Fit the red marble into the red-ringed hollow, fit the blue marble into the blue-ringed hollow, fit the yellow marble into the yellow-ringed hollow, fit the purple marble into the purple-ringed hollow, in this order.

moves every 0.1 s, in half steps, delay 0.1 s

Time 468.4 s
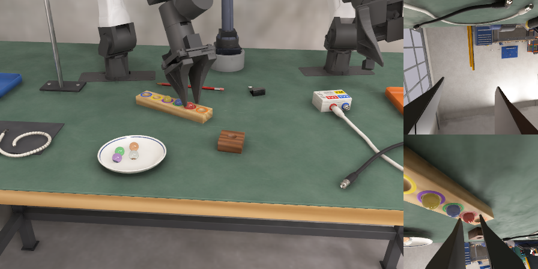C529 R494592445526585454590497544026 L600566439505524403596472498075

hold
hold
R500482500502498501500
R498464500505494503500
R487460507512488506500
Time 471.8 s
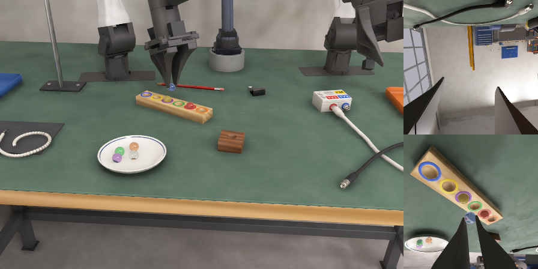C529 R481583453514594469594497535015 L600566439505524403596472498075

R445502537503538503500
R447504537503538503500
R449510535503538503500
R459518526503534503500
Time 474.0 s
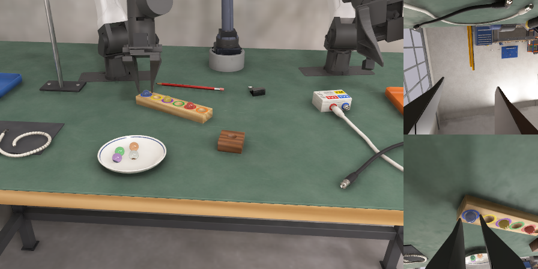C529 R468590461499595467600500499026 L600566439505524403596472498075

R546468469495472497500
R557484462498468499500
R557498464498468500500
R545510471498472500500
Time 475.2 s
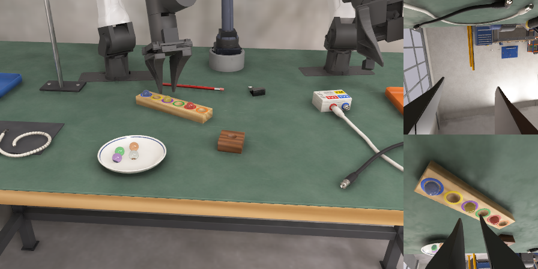C529 R480589453510594467596500528026 L600566439505524403596472498075

R501520504
hold
hold
R500504500
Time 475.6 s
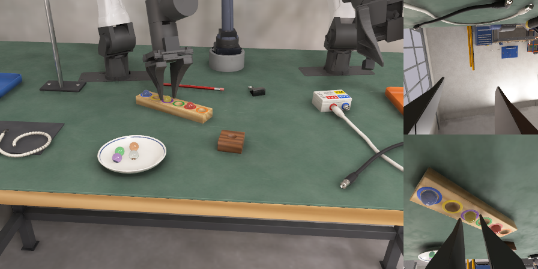C529 R481591453510594467596499528026 L600566439505524403596472498075

R500504500501498498474
hold
R500502502500500500500
hold
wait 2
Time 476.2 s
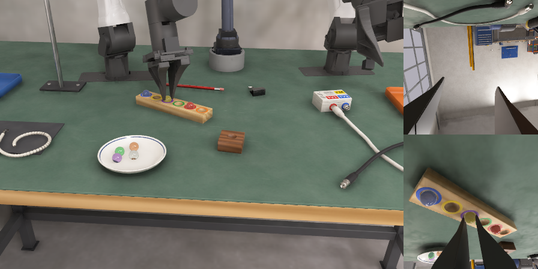C529 R481591453511594468596499529015 L600566439505524403596472498075

R500480500
R496462501500498498500
R482458512500496498500
R466472522500494500500
R466492522
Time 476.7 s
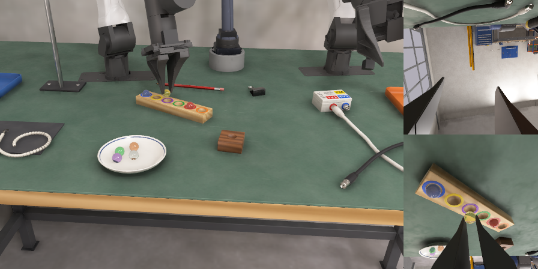C529 R479587454512594468595498530015 L600566439505524403596472498075

R477510516500496500500
R486514511
hold
hold
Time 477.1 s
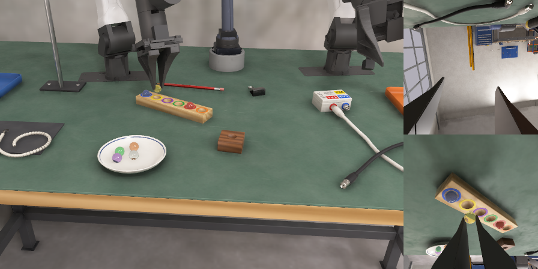C529 R475587457512594468595499532015 L600566439505524403596472498075

hold
R498514500
R497528503502500500500
R497528503
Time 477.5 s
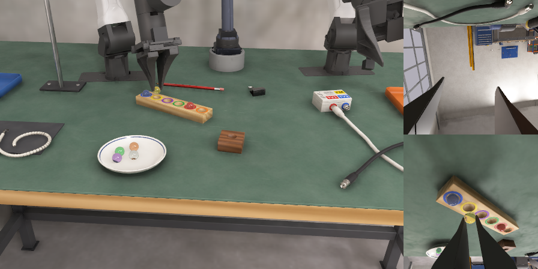C529 R474589457512594468595499532015 L600566439505524403596472498075

R498520500502500500511
hold
hold
R499504502
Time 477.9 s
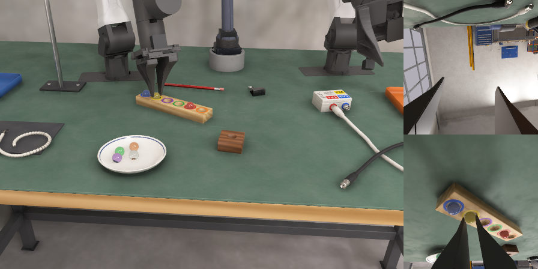C529 R474591457512594469595498532015 L600566439505524403596472498075

hold
hold
hold
hold
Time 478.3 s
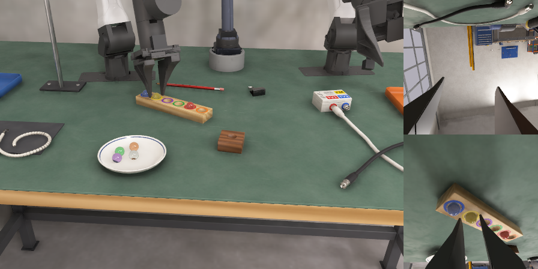C529 R474591457512594469595498532026 L600566439505524403596472498075

R502474500499500502500
R507448496497502507500
R532438486494506518500
R560450476491508531500
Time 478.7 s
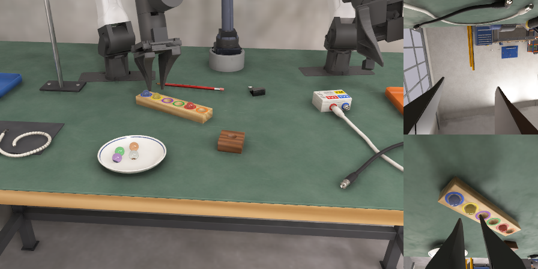C529 R475586457509594468595502531026 L600566439505524403596472498075

R573474454491510539500
R566488431491512541500
R537498405494512536500
R509500387497512531500
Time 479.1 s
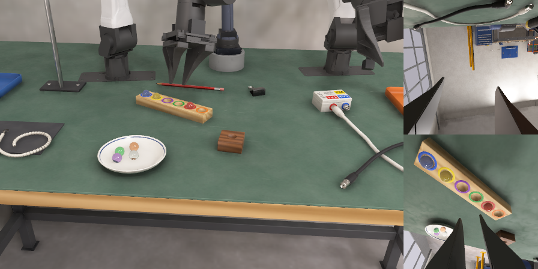C529 R487580444481591462593529522026 L600566439505524403596472498075

R480502379503512522500
R458504380507512511500
R438504385512512499500
R429502389516512488500
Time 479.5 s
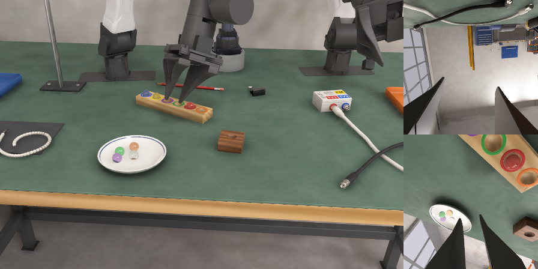C529 R481581423471590467592536516026 L600566439505524403596472498075

R426502394519512477500
R424506405522512470500
R428518418523510466500
R435530433522508464500
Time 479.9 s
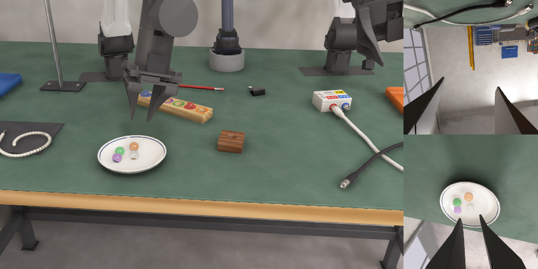C529 R468582404485597481598517512026 L600566439505524403596472498075

R452540454519508469500
R470542470515506476500
R485530487507504486500
R494514493
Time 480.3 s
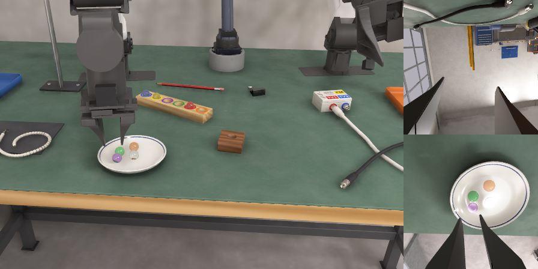C529 R462588398501600491600500509026 L600566439505524403596472498075

hold
hold
R509512496
R515520494
R512528497502500500500
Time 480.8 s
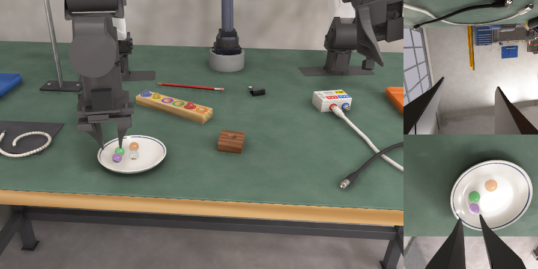C529 R462589398501600490600500509026 L600566439505524403596472498075

R507530503
R503528505
R503522503
R504514501
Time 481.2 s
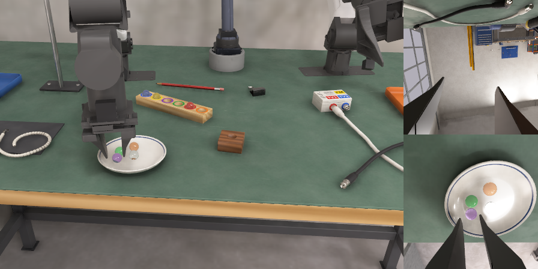C529 R463593397501600491600500509026 L600566439505524403596472498075

hold
R503506503502500500500
R502506501502500500474
hold
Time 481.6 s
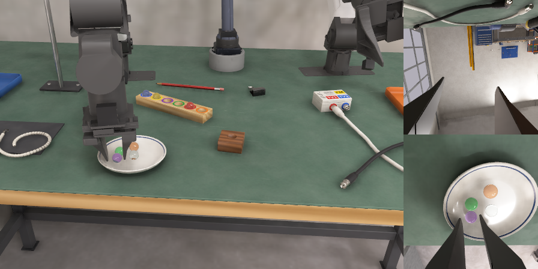C529 R463594397501600491600499509026 L600566439505524403596472498075

hold
hold
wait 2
R502474500500500500500
R504446501497498503500
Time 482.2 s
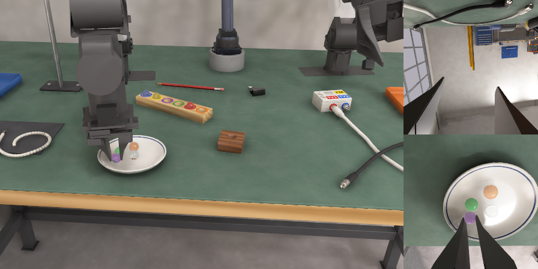C529 R463594397501600491600500509015 L600566439505524403596472498075

R520430514491496512500
R539432534483494523500
R561448558476490530500
R571466576474488531500
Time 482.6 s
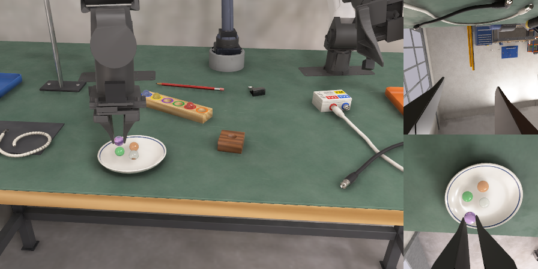C529 R467583401492598484599510512015 L600566439505524403596472498075

R574486589478490528500
R571494594481492523500
R566498600483492516500
R563496604487490507500
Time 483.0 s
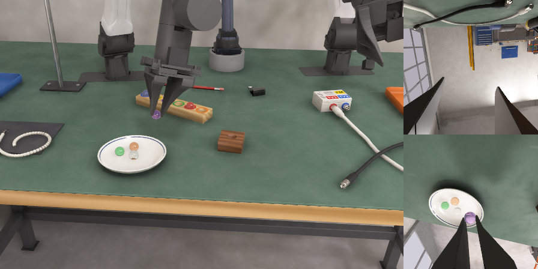C529 R482581417478593469595528516015 L600566439505524403596472498075

R557496610491490498500
R545498615495492489500
R517500617499492480500
R489504611502492473500
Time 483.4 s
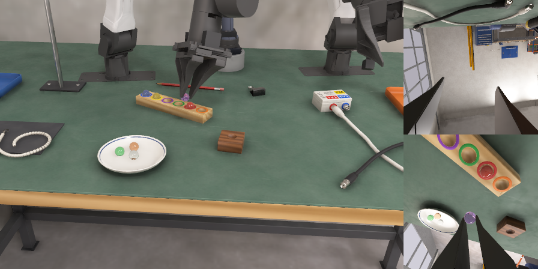C529 R492581437483592463594526521015 L600566439505524403596472498075

R455512587503492469500
R431522557505492468500
R438532533506494472500
R459534516505494478500
